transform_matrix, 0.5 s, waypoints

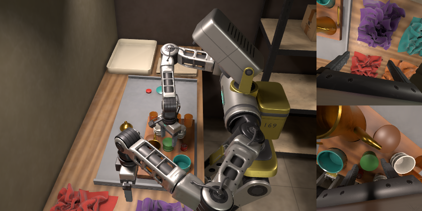R 320 -12 99, 0 0 -100, 71 -71 0, 66. L 420 340 252, 0 0 -100, 0 100 0, 110. Base. Camera 274 881 1063, 8 -76 -65, -99 -10 0
right matrix: 0.707 0.707 0.001 0.320 0.707 -0.707 0.002 -0.012 0.003 -0.001 -1.000 0.099; gripper: 0.066
left matrix: -1.000 -0.002 0.001 0.420 -0.002 1.000 0.000 0.340 -0.001 0.000 -1.000 0.252; gripper: 0.110
base: 0.000 0.000 0.000

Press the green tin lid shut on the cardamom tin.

right matrix: 0.707 0.708 0.001 0.320 0.708 -0.707 0.000 -0.012 0.001 0.001 -1.000 0.099; gripper: 0.009
left matrix: -1.000 -0.001 0.004 0.420 -0.001 1.000 0.000 0.340 -0.004 0.000 -1.000 0.252
